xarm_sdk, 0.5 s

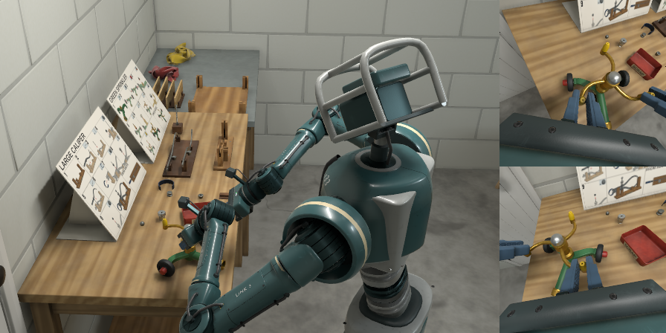R 499 -15 122, 66 38 -64, 50 -86 1, 14. L 490 127 128, 62 -12 -77, -19 -98 0, 14. Base. Camera -317 1109 1111, 45 -73 -51, -85 -53 1
right.set_servo_cartesian([498.8, -15.3, 121.5, 179.5, -50.0, 30.6])
right.set_gripper_position(108)
left.set_servo_cartesian([490.5, 127.0, 127.5, 180.0, -39.3, -10.7])
left.set_gripper_position(108)
base.move(0.0, 0.0, 0.0)

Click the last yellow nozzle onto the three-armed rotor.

right.set_servo_cartesian([500.9, -16.5, 122.9, 179.8, -50.5, 32.4])
right.set_gripper_position(278)
left.set_servo_cartesian([488.4, 125.6, 124.2, 180.0, -39.3, -8.7])
left.set_gripper_position(278)
base.move(0.0, -0.1, 0.0)
